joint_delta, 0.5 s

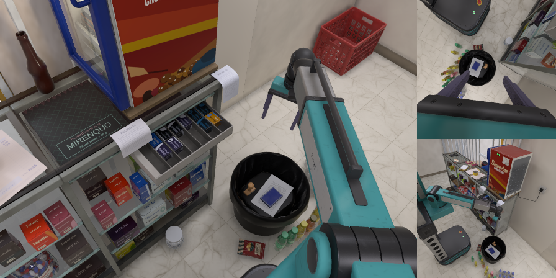R joints 44 79 138 6 -84 22, 518 -415 817, 1 13 -99, 92 39 6, 100. Torso joints 683. Camera 96 337 1786, 43 -41 -80, -66 -75 3

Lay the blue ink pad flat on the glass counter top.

R557414550505562627500
